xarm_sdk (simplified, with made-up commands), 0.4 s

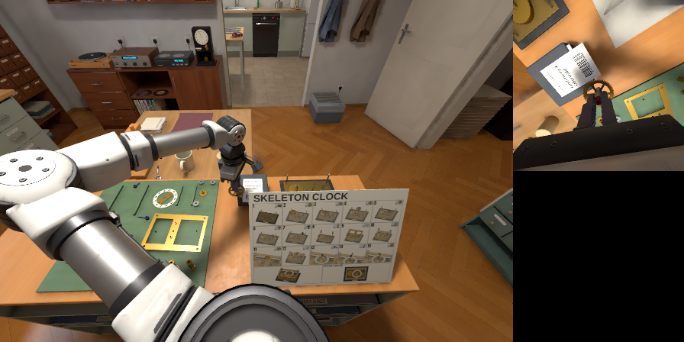R 691 56 145, 0 0 -100, -95 30 0, 11. Base. Camera 251 -2 662, 70 -2 -71, -3 -100 0
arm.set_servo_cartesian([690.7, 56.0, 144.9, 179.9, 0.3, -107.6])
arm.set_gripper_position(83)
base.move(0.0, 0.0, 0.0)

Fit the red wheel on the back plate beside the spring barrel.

arm.set_servo_cartesian([710.9, -46.1, 145.6, 180.0, -0.2, -107.2])
arm.set_gripper_position(4)
base.move(0.0, -0.2, 0.0)
